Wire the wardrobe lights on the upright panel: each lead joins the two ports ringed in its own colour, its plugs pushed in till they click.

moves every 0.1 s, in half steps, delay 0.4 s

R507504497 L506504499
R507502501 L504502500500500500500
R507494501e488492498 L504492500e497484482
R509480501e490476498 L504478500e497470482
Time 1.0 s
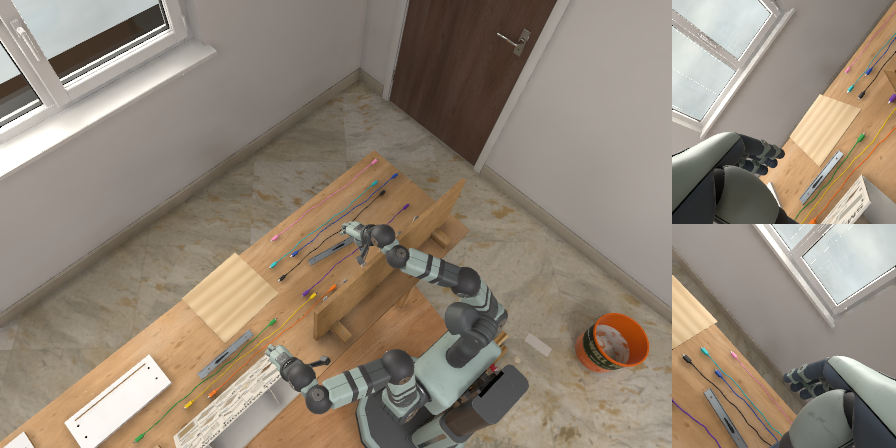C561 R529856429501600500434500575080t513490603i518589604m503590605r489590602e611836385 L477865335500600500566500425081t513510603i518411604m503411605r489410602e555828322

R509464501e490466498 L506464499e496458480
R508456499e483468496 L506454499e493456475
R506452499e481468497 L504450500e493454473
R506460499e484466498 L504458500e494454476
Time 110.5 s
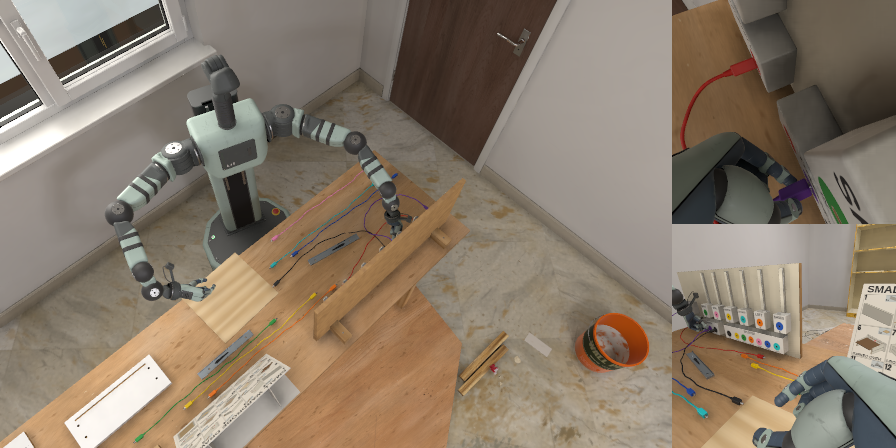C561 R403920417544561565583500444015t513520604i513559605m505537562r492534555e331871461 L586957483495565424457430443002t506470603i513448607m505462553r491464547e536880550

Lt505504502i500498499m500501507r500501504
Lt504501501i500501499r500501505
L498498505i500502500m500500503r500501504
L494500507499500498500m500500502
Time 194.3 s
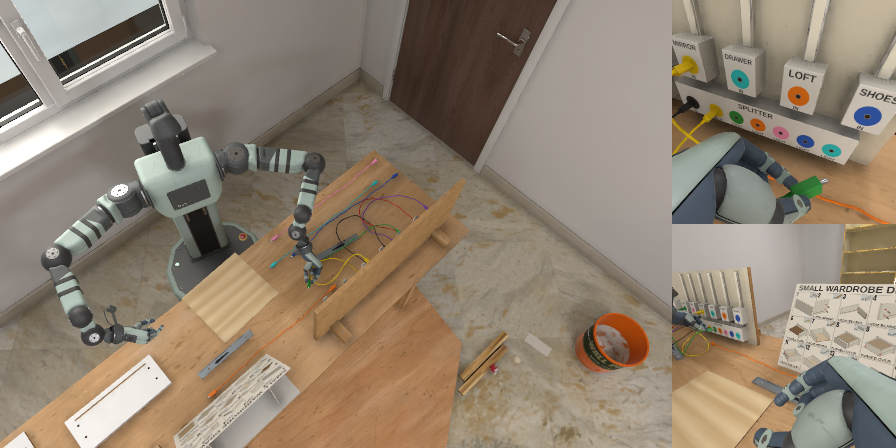C561 R363920379544561565583500444015t512521604i513559605m505537562r492534555e286877422 L501940433480563425406467498002t514472604i513452605m506463555r492466549e496890532

L558506523499454529500e501502482
L555514522499454529500e499506478
L554522520499454529500e499510477
L553534517500460526500
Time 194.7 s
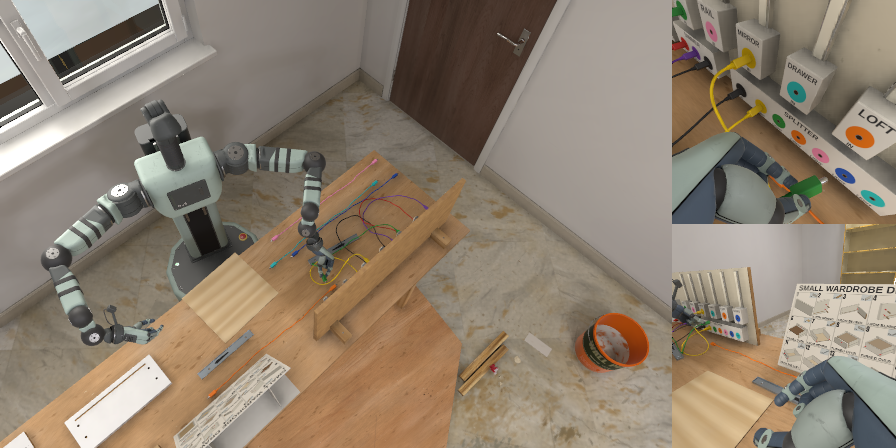C561 R363920379544562565583500444015t512521604i513559605m505537562r492534555e286877422 L514938438493559420420448469003t514472604i513451606m506462553r492465548e496888530

L550548515501466522500i502509497
L538552512501478513500i501508497
L525550507
L512542503t500492497i501509497
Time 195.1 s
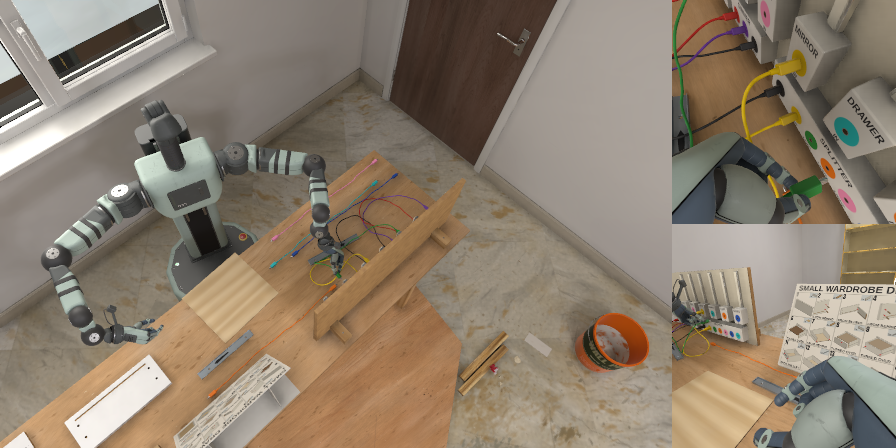C561 R363920379544562565583500444015t512521604i513559605m505537562r492534555e286877422 L526942442507558419447434447003t514472604i513451606m506462553r492464547e496889526

L505528502
L499514503
hold
L498498501498500501500
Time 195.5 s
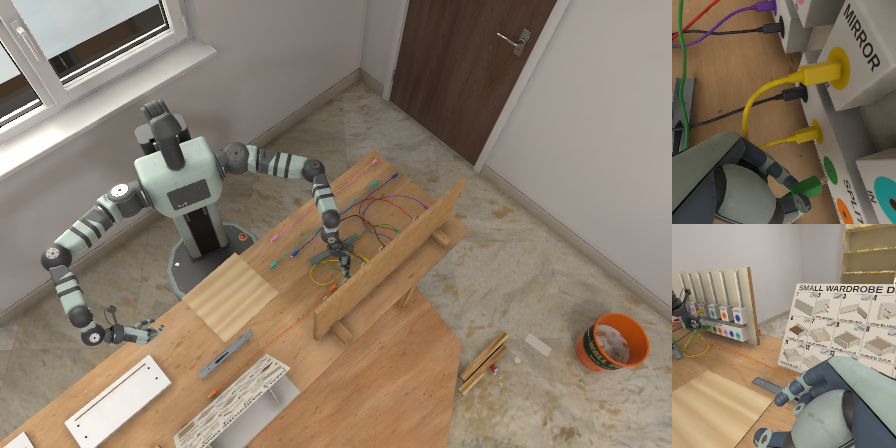C561 R363920379544562565583500444015t512521604i513559605m505537562r492534555e286877422 L534953444513560421459430441003t514472605i513451605m506462553r492464547e496892524

hold
hold
L499498503
hold
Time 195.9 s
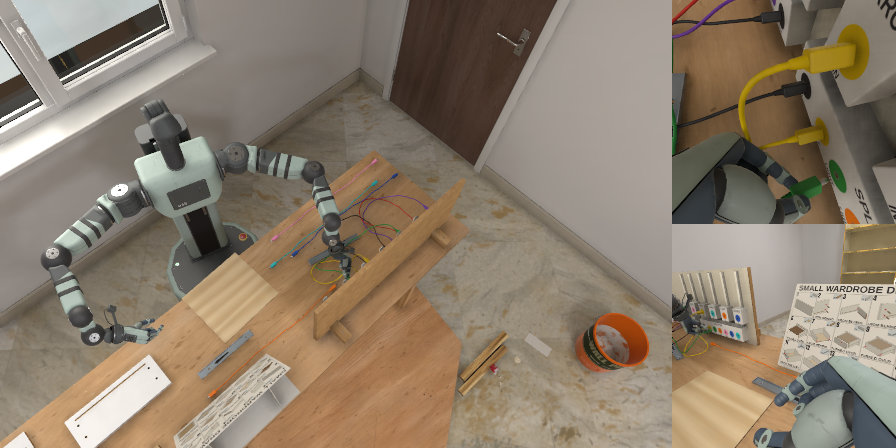C561 R363920379544562565583500444015t512521604i513559605m505537562r492534555e286877422 L534956444513560421459431441003t513472604i513451605m506462553r492464547e496893524

hold
L498498501
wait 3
L504502498499502498500
L507504497499504498500
L507504497
L506500498
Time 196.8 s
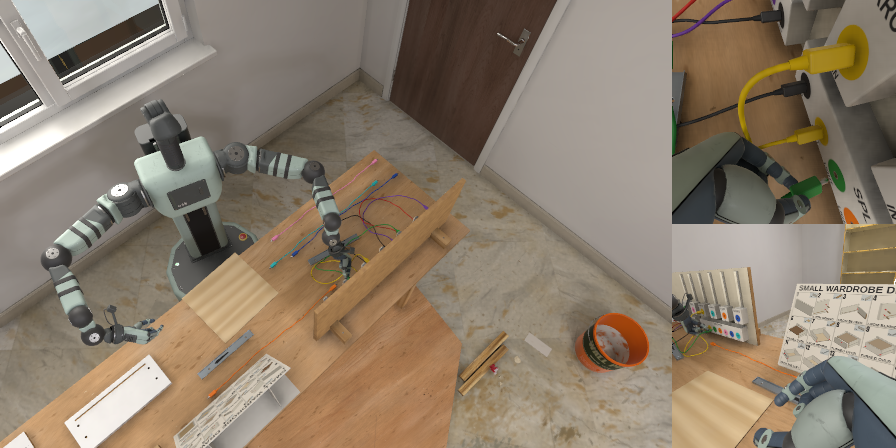C561 R363920379544562565583500444015t512521604i513559605m505537562r492534555e286877422 L534956444513559421459430441003t513472604i513451605m506462553r492464547e496893524

L505498496
L505498496
hold
hold
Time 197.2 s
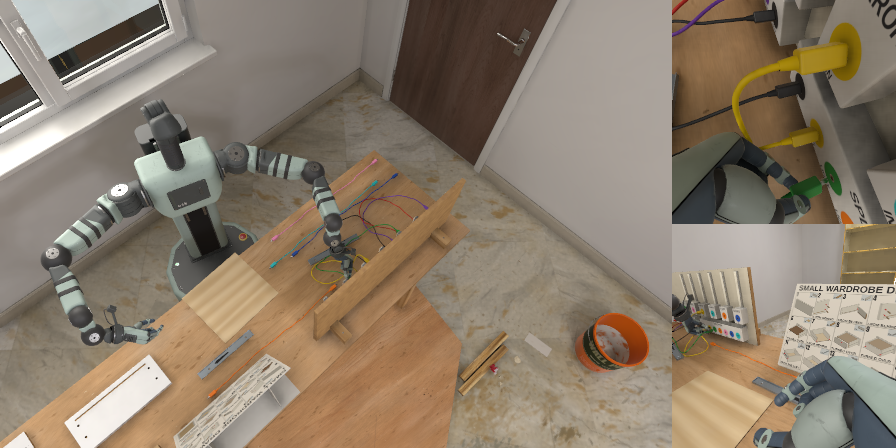C561 R363920379544562565583500444015t512521604i513559605m505537562r492534555e286877422 L535956443512559420458430442003t513472604i513451605m506462553r492464547e495893523

hold
L501498502t501490497i502510496
L503498501501502502500i502511496
L506496498t501489497
L506498493t501488497i502512496
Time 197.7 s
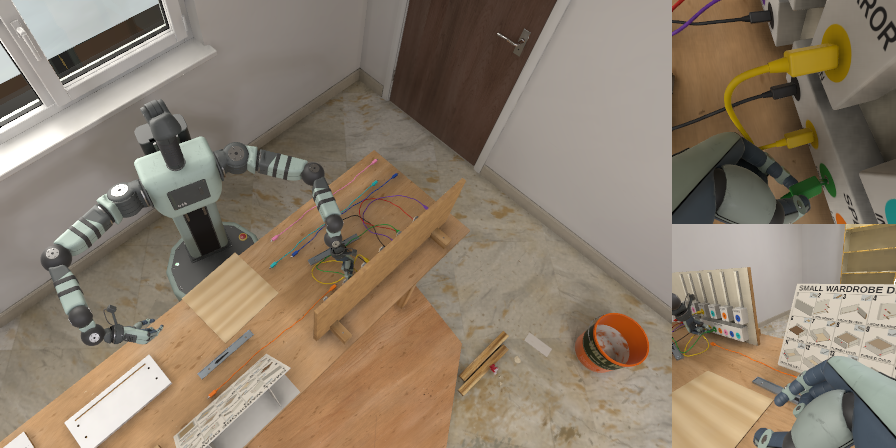C561 R363920379544562565583500444015t512521604i513559605m505537562r492534555e286877422 L536956442512559420458430442003t513472604i513451605m506462553r492464547e495893522

L508498492t501486496i502514495
L507498491t502484495i503516494
Lt503482493i503519492
L503500492t504481492i504521490
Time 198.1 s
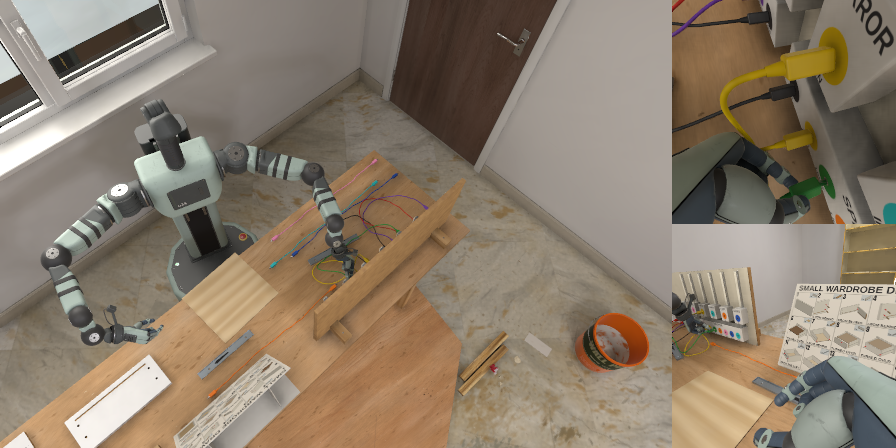C561 R363920379544562565583500444015t512521604i513559605m505537562r492534555e286877422 L537956442511560420458430442002t513472604i513452605m506462553r492464547e495893521

Lt505479491i502523489
hold
hold
hold
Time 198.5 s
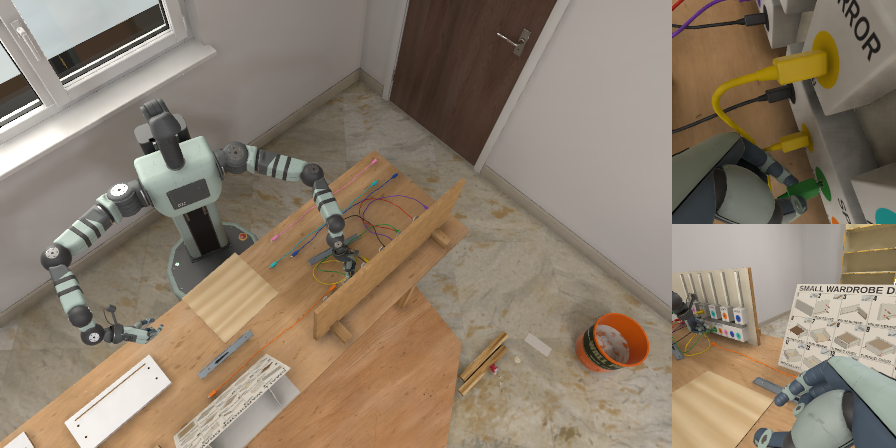C561 R363920380544562565583500444015t512521604i513559605m505537562r492534555e286877421 L537956441510560421458430442001t510470604i517451606m506462553r492464547e495893520

L501496493
L502496490t508472487i506529484
L504494485t508471486i506530483
L505494481497500499500t509471485
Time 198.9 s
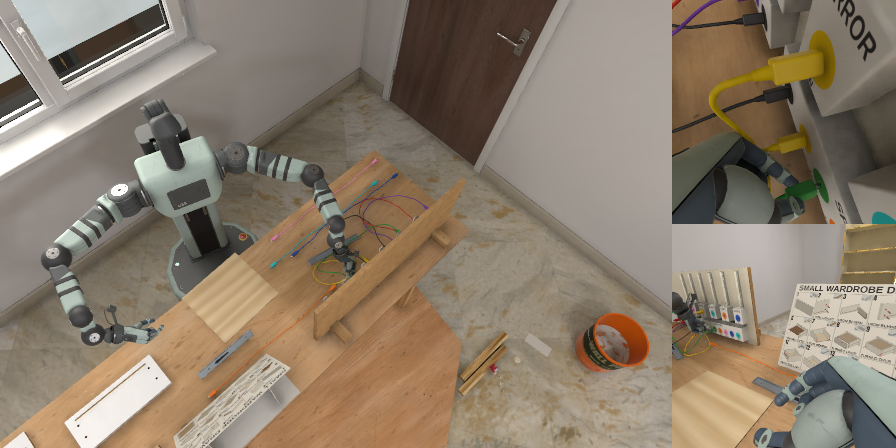C561 R363920379544562565583500444015t512521604i513559605m505537562r492534555e286877422 L538956441511560421458430442001t508470604i514452605m506462553r492464547e495893519

L506492478t509471485i506531482
L505492476
hold
hold
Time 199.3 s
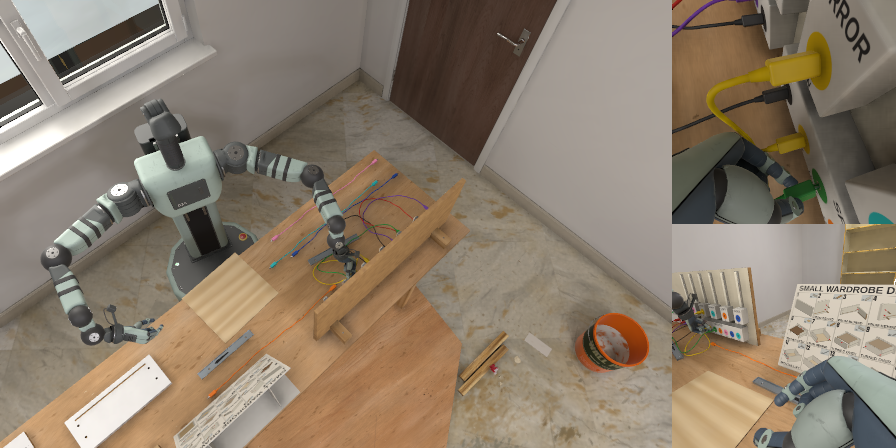C561 R363920380544562565583500444015t512521604i513559605m505537562r492534555e286877421 L538956441511560421458431441000t506469603i513451605m506462553r492464547e495893518

hold
hold
hold
L499490477
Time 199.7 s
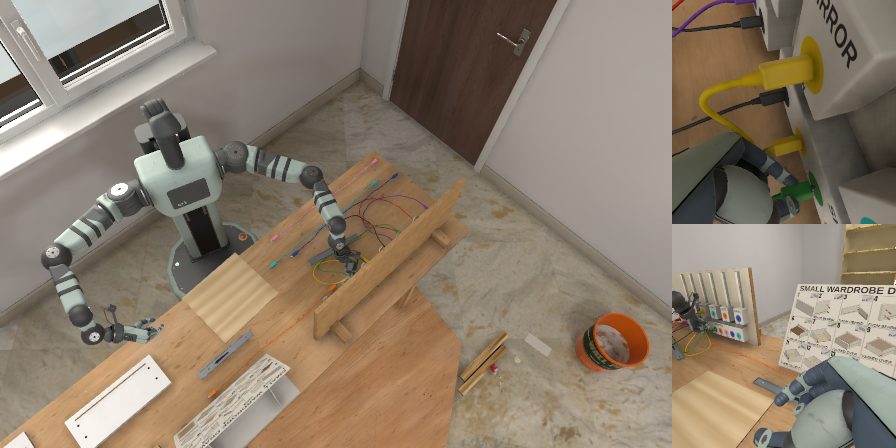C561 R363920380544562565583500444015t512521604i513559605m505537562r492534555e286877421 L539956440511561421459431441000t504467602i514450606m506462553r492464547e494893517

L498490475
L498488470
L499488468
L501488467
hold
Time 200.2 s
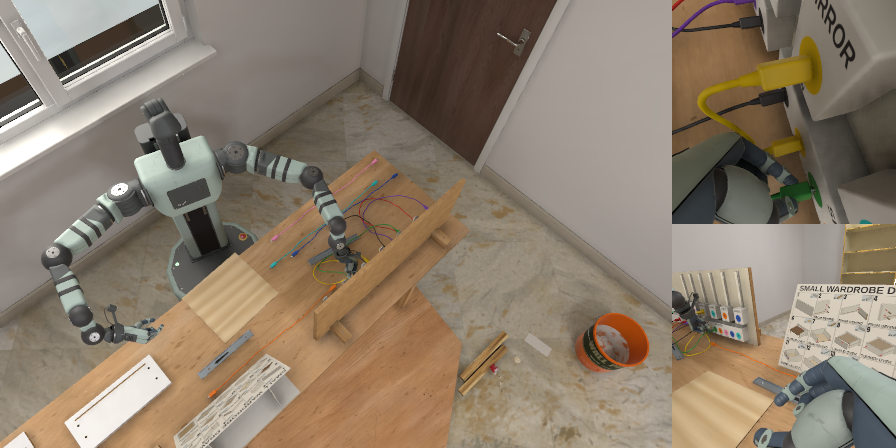C561 R363920380544562565583500444015t512521604i513559605m505537562r492534555e286877421 L539956440511561422459431441000t504466602i514450606m506462553r492464547e494893516

hold
L491490480
hold
Lt511477489i506534482
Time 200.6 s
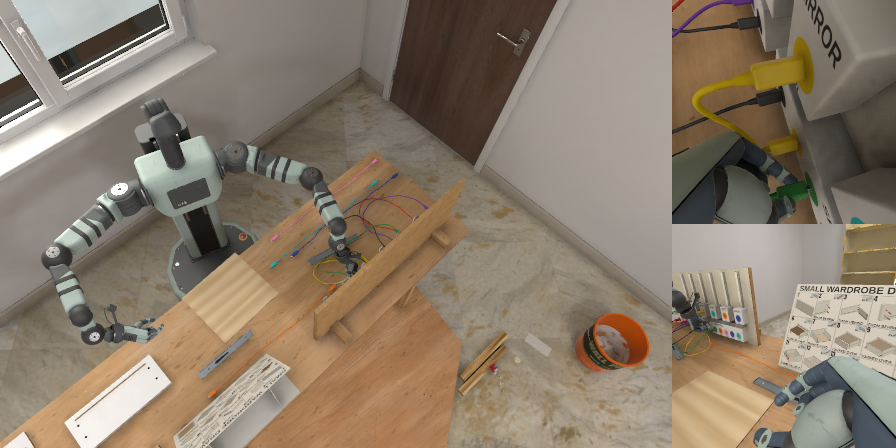C561 R363920380544562565583500444015t512521604i513559605m505537562r492534555e286877421 L540955438512561421459431441000t504465601i514449606m506462553r492464547e494893514

L496494485t511479491i505532484
L499496492t511480492i505531485
L501500497t510481492i505530485
L502502499i505529486
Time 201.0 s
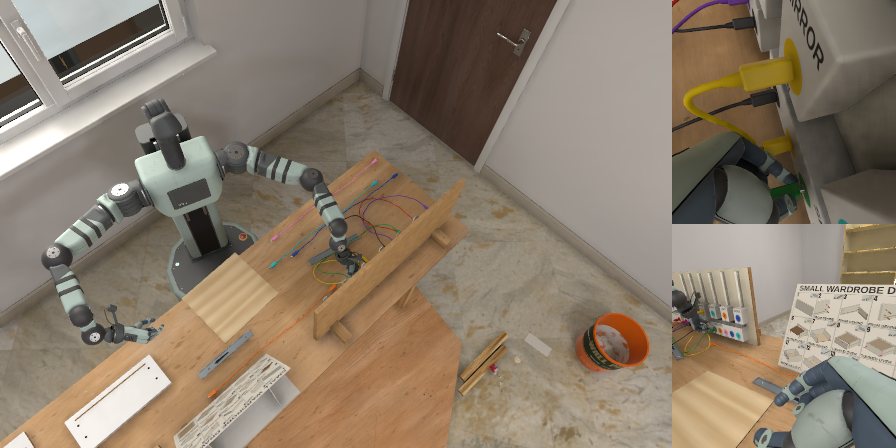C561 R363920380544562565583500444015t512521604i513559605m505537562r492534555e286877421 L540956438512561421459431440000t504465601i514448606m506462553r492464547e494893514

L502502499t510487495i504521491m500500502r500500501
Lt509500500i501507497m500501503r500501504
L499502498t509508502i500496499m499501508r500500506
L494502502497502499500t509509502i500494499m500501505r500501505
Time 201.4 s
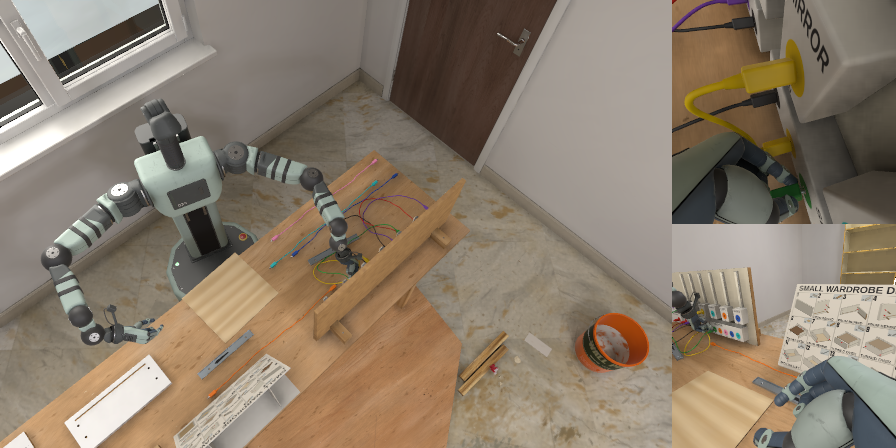C561 R363920379544562565583500444015t512521604i513559605m505537562r492534555e286877422 L541956439511560421458430442000t504466602i514450606m506462553r492464547e494893515

L478508525491508493500t506507501i499493500r500501504
L461514547486516488500t502504501i499494500m500500502r500501503
L468510542487512490500t500501500
hold
